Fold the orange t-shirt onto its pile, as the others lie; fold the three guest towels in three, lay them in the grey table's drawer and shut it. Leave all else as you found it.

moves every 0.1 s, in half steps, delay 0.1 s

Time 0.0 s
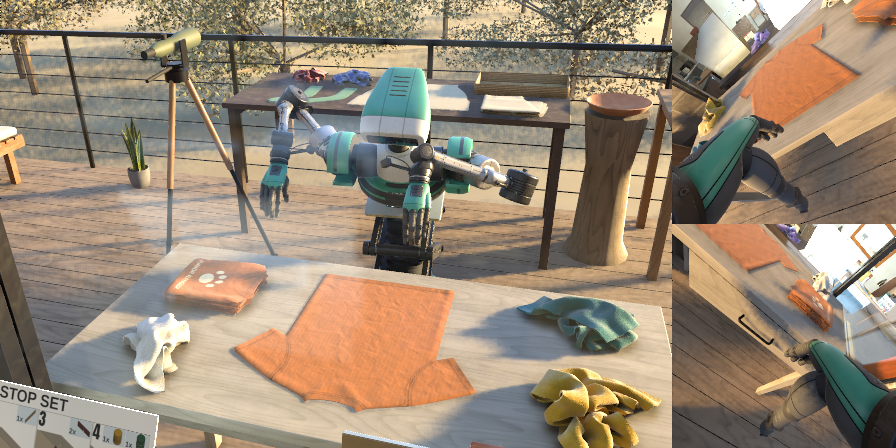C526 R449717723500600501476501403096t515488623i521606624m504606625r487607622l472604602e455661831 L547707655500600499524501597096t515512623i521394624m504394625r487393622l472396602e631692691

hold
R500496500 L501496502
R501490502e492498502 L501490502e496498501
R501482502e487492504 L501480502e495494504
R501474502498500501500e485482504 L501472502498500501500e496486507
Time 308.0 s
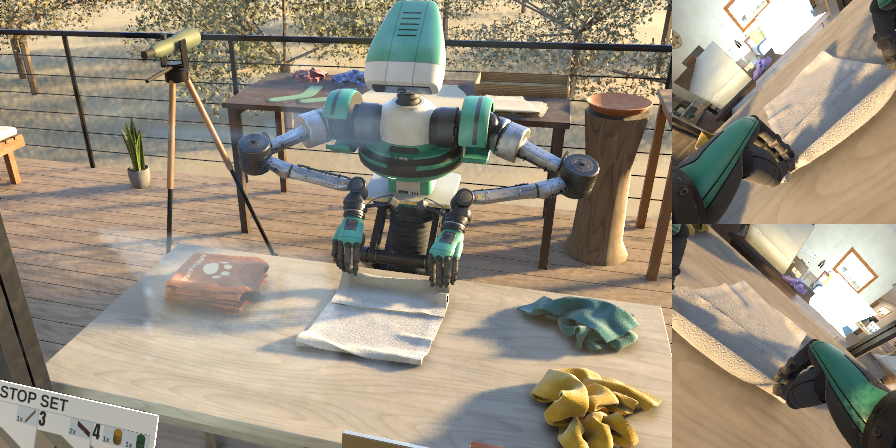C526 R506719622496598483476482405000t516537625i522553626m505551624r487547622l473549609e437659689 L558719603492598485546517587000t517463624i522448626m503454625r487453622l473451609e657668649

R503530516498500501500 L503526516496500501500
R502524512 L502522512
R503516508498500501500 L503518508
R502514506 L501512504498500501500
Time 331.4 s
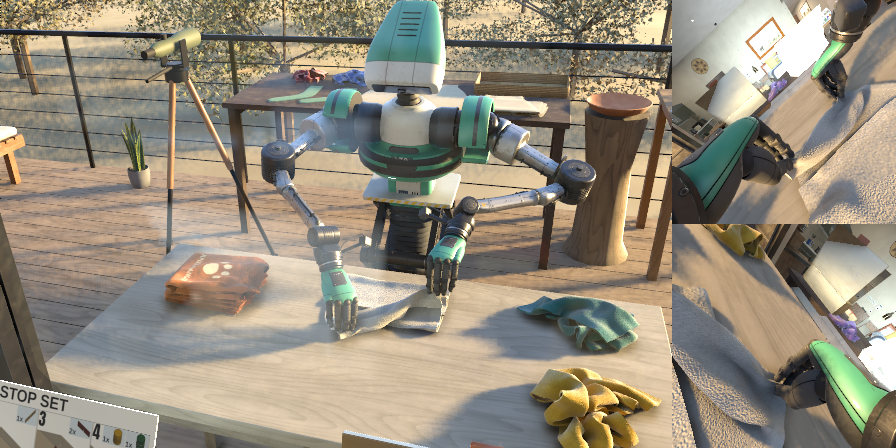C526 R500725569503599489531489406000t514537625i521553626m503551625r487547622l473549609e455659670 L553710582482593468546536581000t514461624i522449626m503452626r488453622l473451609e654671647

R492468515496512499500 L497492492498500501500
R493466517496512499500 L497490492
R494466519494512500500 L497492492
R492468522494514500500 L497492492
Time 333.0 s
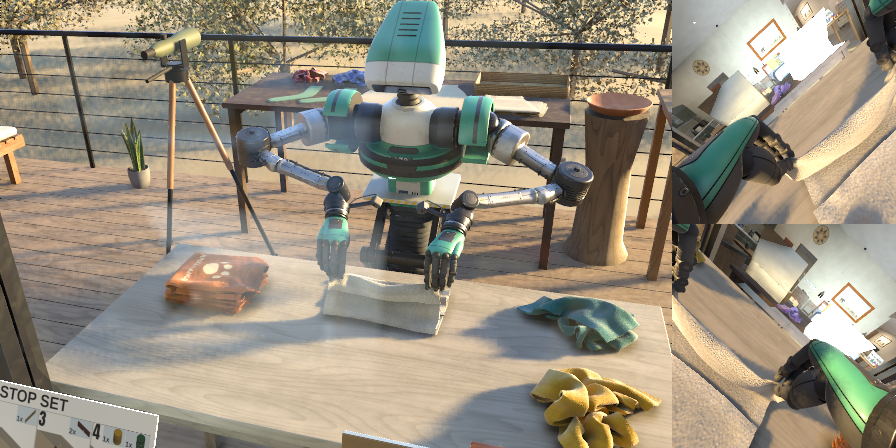C526 R496704597495595468490468406000t513537625i521553626m503552625r487547622l473549609e436654689 L551703577482593468546537581000t514461624i522449626m503452626r488453622l473451609e651670643

R510516535496510499500 L505514515
R509518533496510501500 L506516517498502501500
R511520532496510501500 L506518519
R510522528497508499500 L507520521501500502500
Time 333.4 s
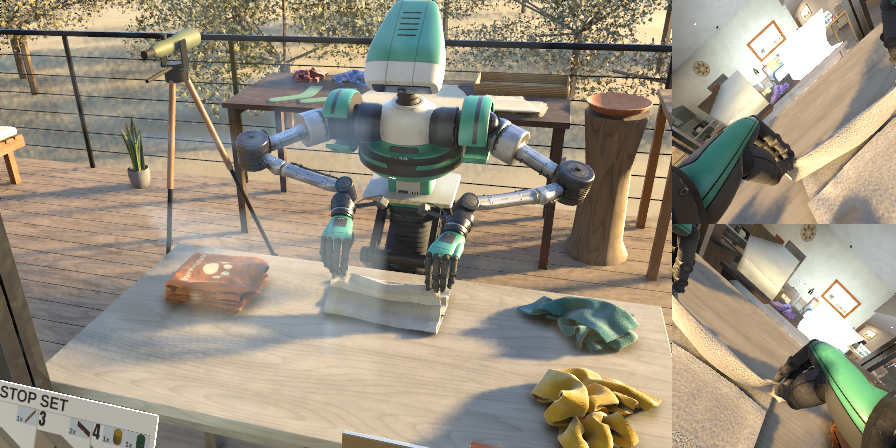C526 R498707603492594466484465408000t513537624i521553626m503552625r487547622l473549609e435657690 L552706579482593467547538580000t514461624i522449626m503452626r488453622l473451609e652671645

R508522525497506499500 L507518521
R506520519498506501500 L506516517
R506518517498504501500e503506495 L504514513
R504514513498504501500 L504510511
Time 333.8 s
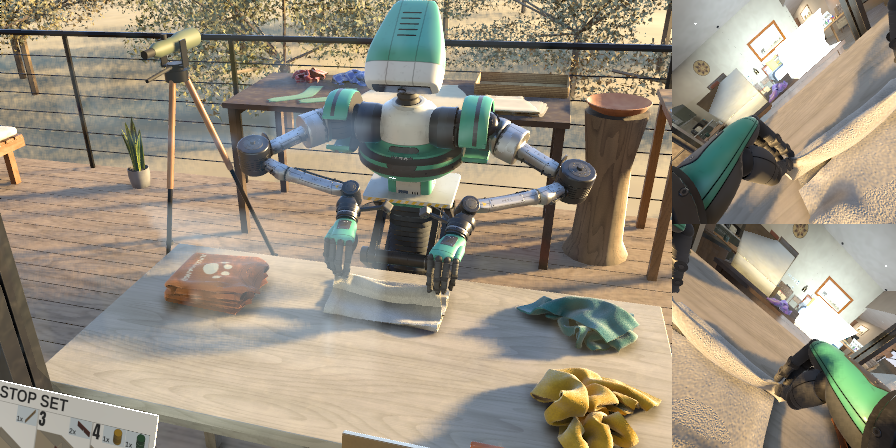C526 R500712608491593465479463409000t513537624i521553626m503552625r487547622l473549609e436661690 L553711584481593467546538580000t514461624i522449626m503452626r488453622l473451609e655671648

R501510508 L503508509
R502504506
hold
hold
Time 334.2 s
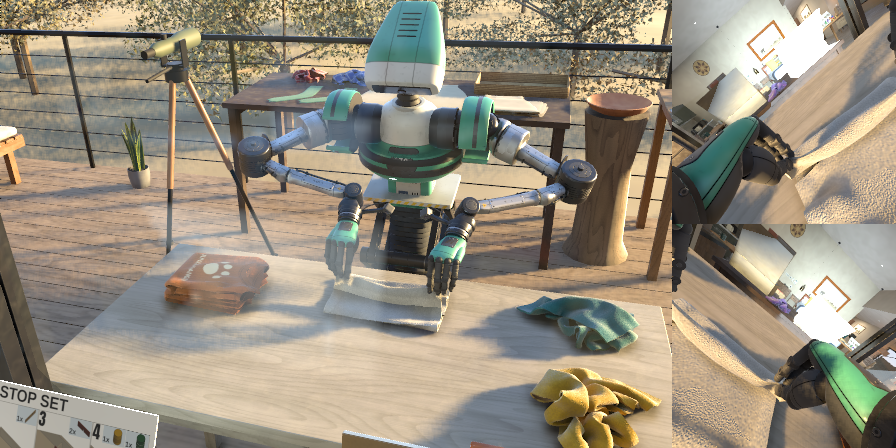C526 R500714609490593464478463410000t513537624i521553626m503552625r487547622l473549609e436661690 L554712585481593468546538580000t514461624i522449626m503452626r488453622l473451609e655671648

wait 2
R501504504 L503502508498502501500
R503508509498502501500 L505506515e509490508
R505514515496504499500 L508514525498500501500e512490511
R506518517496504499500 L510518528496500501500
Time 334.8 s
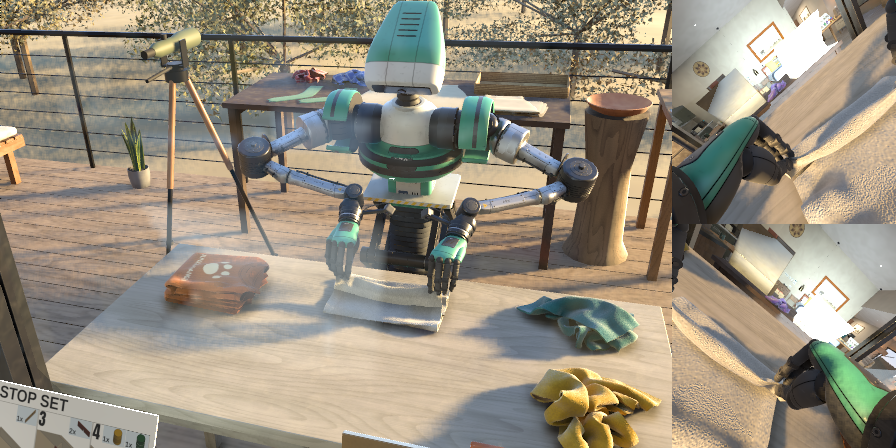C526 R500715611490593463477462410000t513537624i521553626m503552625r487547622l473549609e436662690 L554713587481592467547539580000t514461624i522449626m503452626r488453622l473451609e656670649

R506524517496504501500 L510524530497500503500i496526487m503513493
R507524515496502501500 L509524527
R506526513 L510528522498500501500
R504524511 L507530521
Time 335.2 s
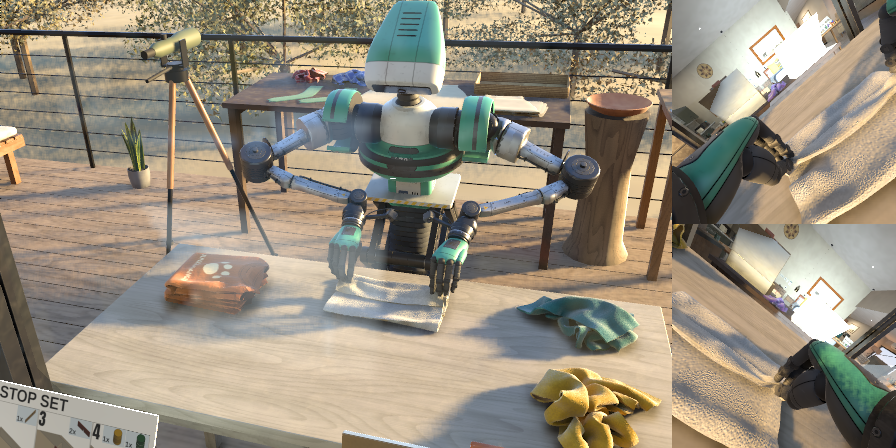C526 R502720614489591461475459412000t513537624i521553626m503552625r487547622l473549609e437665690 L556718593479591465546541579000t514461624i522449626m503452626r488453622l473451609e659670652

R501520508500502500500 L505528515
R499514504 L503520509
R501508502 L502510506
L501504502
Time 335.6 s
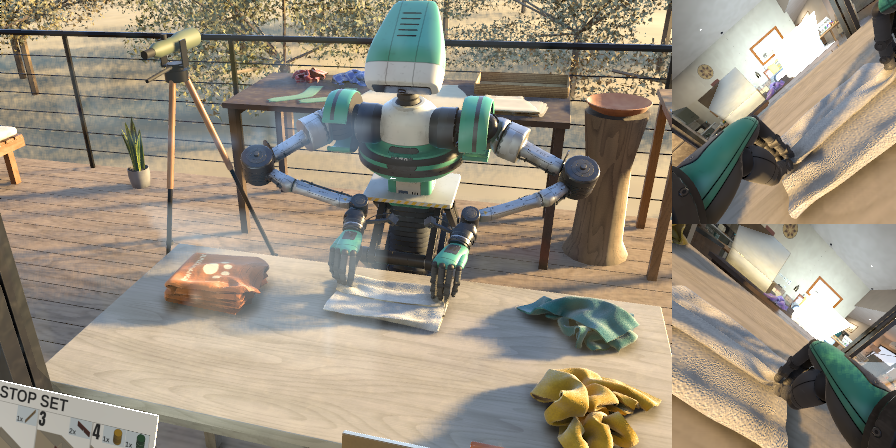C526 R502724615489591461475459412000t513537624i521553626m503552625r487547622l473549609e438668690 L557723596479591464546541579000t514461624i522449626m503452626r488453622l473451609e660671654

hold
hold
Rt507540479 Lt506462479i496525487m502512493
Rt505528487i498485493m501496497r500506501l498506501 Lt504473488i498514494m502504496r499494501l498494501
R501500502t503504497i500506500m501509499r500513501l498513501 L501500502t501497498i499496499m500489499r499484501l498487501
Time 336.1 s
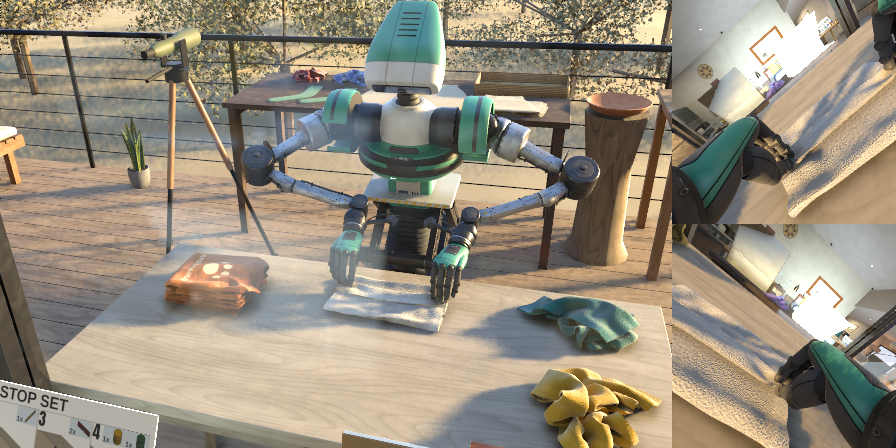C526 R502724615489591461475459412001t513537624i520553626m503553626r487548622l472550609e438668690 L557723595479591464546541579000t515461624i523449626m505451626r488452622l472450609e660671654

Rt502486500i500511498m501518500r499521500l499520501 Lt500515501i499483500m499482500r499477500l499480501
Rt503483500i502518499m501517500r500516500l501516500 Lt500519501i498481499m500480500r500483499l501481500
Rt501483501i501515499r501508499 Lt501519501i499483499m500485500r501489499
Rt500493500i500508500m500504500r501506499l501506499 Lt500509500i499493499m500494499
